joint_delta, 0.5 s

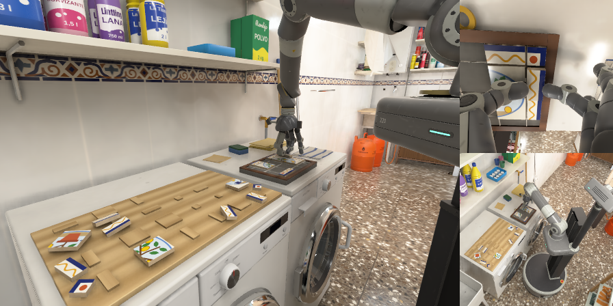R joints 53 63 -35 82 28 56 13, 222 -615 42, -1 -1 -100, -63 -78 1, 19, tips 0 -23 158, 30 95 176, 0 19 160, -30 94 176. Torso joints 875. Base. Camera 425 402 324, 5 -96 -27, -100 -4 -1

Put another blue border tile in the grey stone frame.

R503509505495504494497485t500505497i500500500m500490495r500500500 B500500500
